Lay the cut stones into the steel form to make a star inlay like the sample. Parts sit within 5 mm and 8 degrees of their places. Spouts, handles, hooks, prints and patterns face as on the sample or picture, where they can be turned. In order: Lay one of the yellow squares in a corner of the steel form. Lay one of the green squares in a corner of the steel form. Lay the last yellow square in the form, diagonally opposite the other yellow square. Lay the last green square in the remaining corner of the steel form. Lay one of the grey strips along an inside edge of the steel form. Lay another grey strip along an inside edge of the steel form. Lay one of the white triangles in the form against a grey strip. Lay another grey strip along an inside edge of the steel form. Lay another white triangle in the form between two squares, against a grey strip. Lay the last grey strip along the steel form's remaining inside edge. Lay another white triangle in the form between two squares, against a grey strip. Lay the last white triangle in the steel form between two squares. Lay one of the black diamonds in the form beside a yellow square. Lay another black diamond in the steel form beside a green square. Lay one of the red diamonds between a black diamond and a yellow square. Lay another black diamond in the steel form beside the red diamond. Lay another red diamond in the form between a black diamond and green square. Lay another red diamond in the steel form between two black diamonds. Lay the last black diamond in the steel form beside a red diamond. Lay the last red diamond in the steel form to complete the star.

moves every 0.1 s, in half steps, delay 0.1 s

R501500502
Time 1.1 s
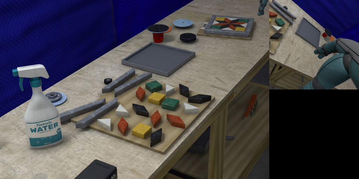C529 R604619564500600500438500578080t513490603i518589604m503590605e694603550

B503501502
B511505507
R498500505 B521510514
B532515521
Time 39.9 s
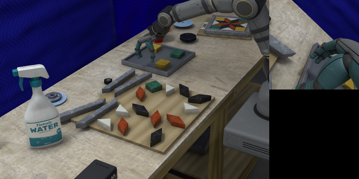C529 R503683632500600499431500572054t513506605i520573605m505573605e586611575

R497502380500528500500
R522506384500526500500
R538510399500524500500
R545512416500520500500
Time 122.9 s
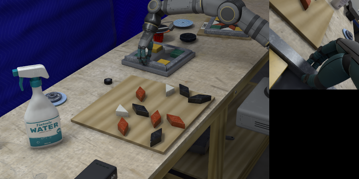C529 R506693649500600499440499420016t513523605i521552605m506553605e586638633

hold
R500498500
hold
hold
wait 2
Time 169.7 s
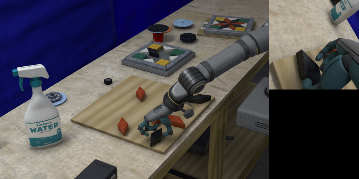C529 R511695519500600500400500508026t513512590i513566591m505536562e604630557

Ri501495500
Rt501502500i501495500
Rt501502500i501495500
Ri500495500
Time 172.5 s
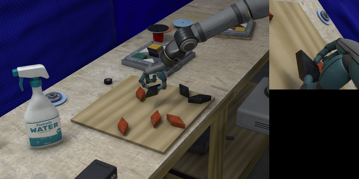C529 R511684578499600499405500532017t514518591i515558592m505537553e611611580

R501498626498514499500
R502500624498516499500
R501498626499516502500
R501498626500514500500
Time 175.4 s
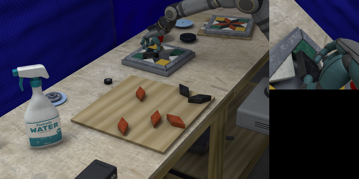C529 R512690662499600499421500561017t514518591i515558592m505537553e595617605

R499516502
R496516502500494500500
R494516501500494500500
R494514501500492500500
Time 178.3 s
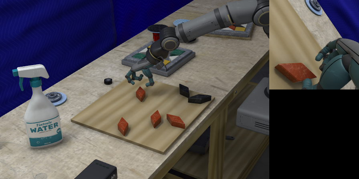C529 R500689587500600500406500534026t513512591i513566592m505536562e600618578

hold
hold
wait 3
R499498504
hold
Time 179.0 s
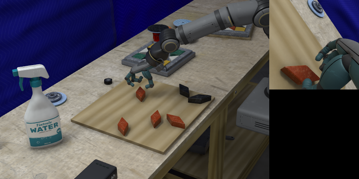C529 R499689587500600500406500534026t513512591i513566592m505536562e600618578

hold
hold
R502514501
R503526502497500500500
R503532502
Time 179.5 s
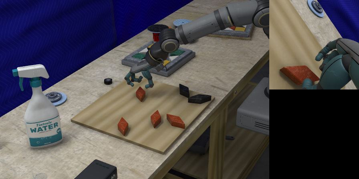C529 R499691587500600500406500534026t513512591i513566592m505536562e599619578

R500526503
hold
R500506503
hold
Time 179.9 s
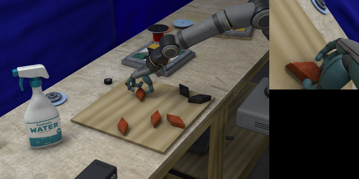C529 R499695587500600499406500534026t513512591i513566592m505536562e598620577

hold
hold
Rt501505499i500495499
R502498501
Ri501495500
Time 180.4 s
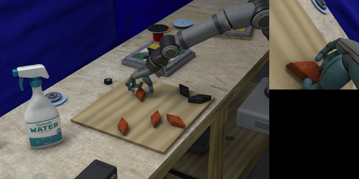C529 R499695587500600499406500534021t514516590i514562591m505536562e598620577

Rt500502500i500495500
Ri501495500
Rt500501500i500495500
Rt500499500i500499500
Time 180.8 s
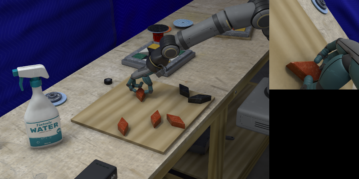C529 R499695587500600499406500534017t514517591i514558592m505536562e598620577

Rt500502499i500497498m500500499
Rm500500498
Rt500505499i500496499m500500497
R500492503i501495499m500500497
R500478503t500505499i501494499m500500497
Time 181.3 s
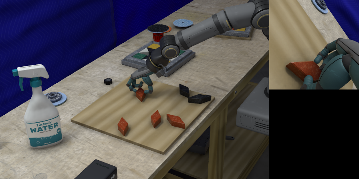C529 R500695587500600499406500534017t514518591i514558592m505536560e598619577

R502462511t500506498i501492497m500500497
R507452528500504500500
R513450552500508500500t501508497i502491496m500500498
R521458576500512500500
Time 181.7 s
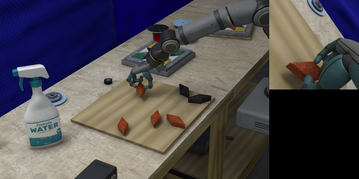C529 R501688591500600499407500536017t514518591i514558592m505536556e601617580

R525472596499514502500i502490496m500500498
R530486610499516502500
R530494617499516502500e510486530
R532498621498518499500m500501498
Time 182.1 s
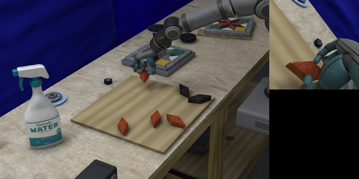C529 R505684607499600499410499544017t514518591i515558592m505536555e604613586

R532498621498518499500
R533498622500518500500
R532502621499518502500
R532508621499518502500
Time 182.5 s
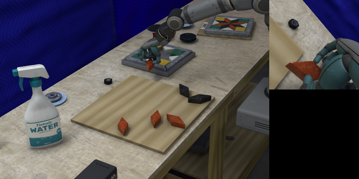C529 R511684630499600498416500554017t514518591i515558592m505537553e604612593

R531514616499516502500
R528518603500514500500
R522518584500512500500
R518514563500510500500
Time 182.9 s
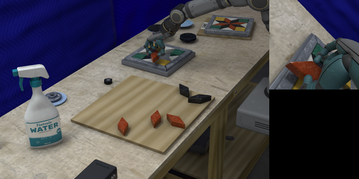C529 R516687650498600497422500562017t514518591i515558592m505537553e601612600

R512510541
R506504522500504500500
hold
hold
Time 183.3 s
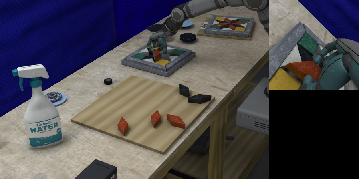C529 R518689658498600497424500565017t514518591i515558592m505537553e600613602

hold
hold
hold
R500498500
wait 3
R502504501499500502500
R502508504
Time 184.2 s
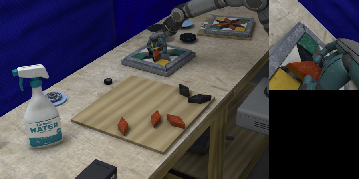C529 R518689657498600497424500565017t514518591i515558592m505537553e600613602

R502512504
R500514503
R498516499500498500500
R497516498500494500500
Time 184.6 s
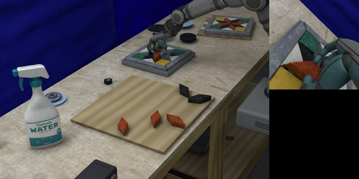C529 R518692658497600497424500565017t514518591i515558592m505537553e599614602

R498516496500490500500
R497514498500490500500
R498508499
R500502500500496500500
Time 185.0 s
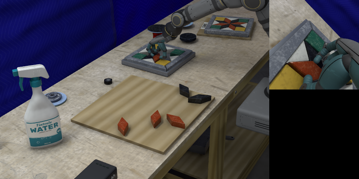C529 R517694657498600497421500561017t514518591i515558592m505537553e599614604

hold
hold
hold
R500502503t500504498i500495498
Rt499500500i500499500
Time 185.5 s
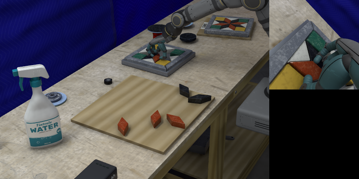C529 R517695657498600497420500560017t514518591i515558592m505537553e599614604

Rt500499500i500501500
R500494497t500498500i500502500
R495482484500494500500t500496500i500505500m500500501
R492466464500488500500t499495500i499507500m500499505
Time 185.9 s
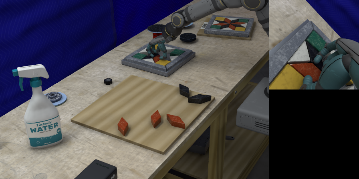C529 R517694656498600497420500559020t514516591i514560592m505537553e600614604

R493458440501480498500i499506499m500498506
R498460416501476498500t499498499m500499506
R505474396501472498500m500500505
R513488385500470500500
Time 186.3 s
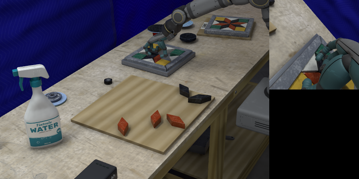C529 R516687641499600498412500547026t513512591i513566591m505536560e606610601

R524496381501468498500m500501502
R530500380501468498500
R536500382501470498500
R542500384500472500500
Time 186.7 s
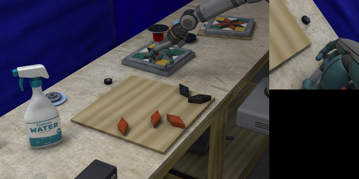C529 R521687619499600499404500528026t513512590i513566591m505537562e616606599

R551502388500474500500
R556506392501474498500
R556510405501476498500
R553512422501480498500
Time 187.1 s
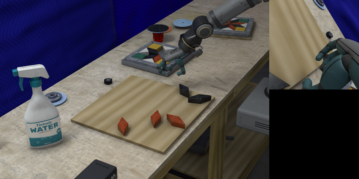C529 R531688598500600500401500512026t513512590i513566591m505537562e627604601

R546510445500484500500
R537508460500488500500
R523504480
hold
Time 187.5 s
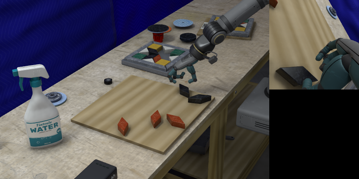C529 R538689590499600500400499504026t513512590i513566591m505537562e632604603

hold
hold
R499514502498500499500
R502526501
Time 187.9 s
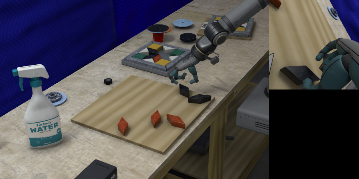C529 R539691589500600500400500504026t513512590i513566591m505537562e632604603

R502532501
R500526503
R500516503
hold
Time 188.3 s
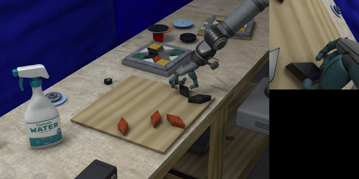C529 R539695589500600500400500504026t513512590i513566591m505537562e629604601

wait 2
Rt500504500i500495500
hold
Rt501504500
Ri501495500
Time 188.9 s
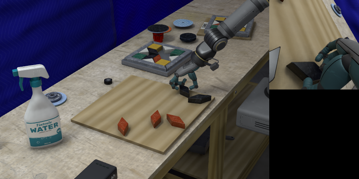C529 R539695590500600500400500504021t513515590i514562591m505537562e629604601

Ri501495500
Rt500502500i500495500
Rt500503500i500495500
Rt500501500i500499500
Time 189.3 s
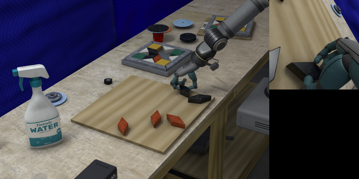C529 R539695589500600500400500504018t514517591i514558592m505537562e629604601

Rt500504499i500496498m500500499
Rt500507498i501493497m500500497
hold
Rm500500497
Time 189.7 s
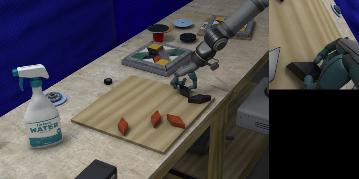C529 R539695589500600500400500504017t514518591i514558592m505537560e629604602

R499496502m500500497
R499486502i501492496
R499474502m500500497
R500464503
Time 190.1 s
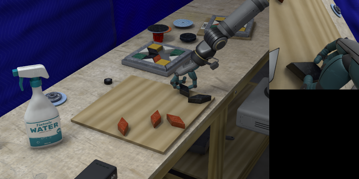C529 R539693589500600500400500504017t514518591i514558592m505537557e630604602

R495456506
R484446515t500507497m500500498
R470442530500498500500
R459442552
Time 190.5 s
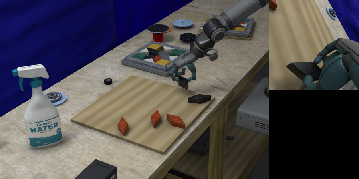C529 R535683593500600500400500503017t514518591i514558592m505537554e633604604

R452448571498496499500i501492497m500501499
R451456588498496499500
R453464600499494502500
R460472607
